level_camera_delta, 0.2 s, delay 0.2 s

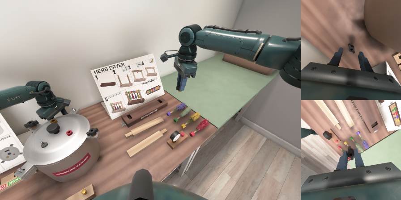R 137 313 458, 0 100 1, -21 -1 98, 20. L -461 500 409, 0 100 -1, -25 -1 -97, 48. Base. Camera 569, 0 65 76, 100 0 0

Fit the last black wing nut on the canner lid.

R500500500500500500480 L495532497500499499500
